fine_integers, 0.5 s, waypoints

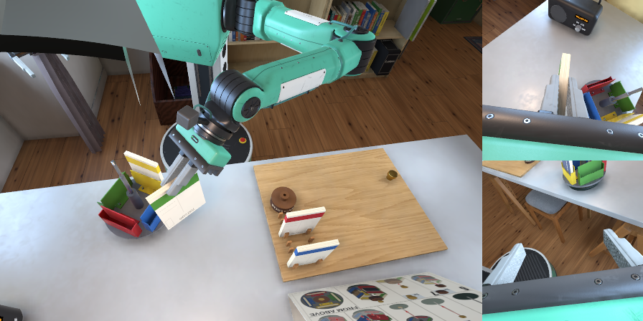R 383 -366 257, 34 79 -51, 91 -41 -4, 110. L 761 248 355, 63 -44 -64, -58 -81 -1, 12. Base. Camera 981 427 790, -58 -12 -80, -25 97 3
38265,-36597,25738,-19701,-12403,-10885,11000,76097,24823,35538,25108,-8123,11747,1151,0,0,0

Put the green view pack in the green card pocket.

38244,-36653,25733,-19695,-12407,-10901,11000,73494,6968,43132,27194,-4452,12265,0,-5,19,-2
